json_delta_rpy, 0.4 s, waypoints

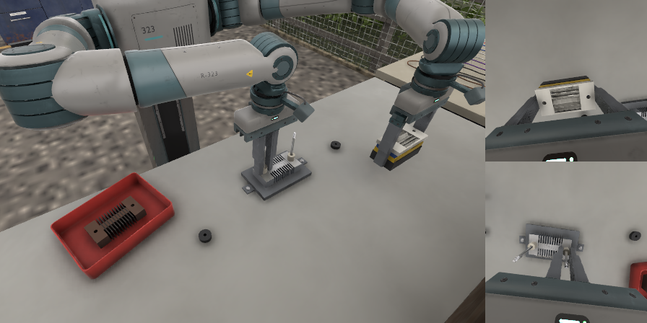R 577 11 56, 0 -1 -100, -1 -100 1, 16. L 726 301 67, 0 0 -100, -2 -100 0, 110. Base. Camera 927 -278 512, -60 39 -70, 56 83 -1

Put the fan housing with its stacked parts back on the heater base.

{"right": {"position": {"x": -0.7, "y": -0.6, "z": -7.3}, "rotation": {"roll": 0.0, "pitch": 0.1, "yaw": 0.1}, "grip": 0.07}, "left": {"position": {"x": -0.1, "y": -0.1, "z": 0.9}, "rotation": {"roll": 0.0, "pitch": -0.1, "yaw": 0.0}, "grip": 0.78}}
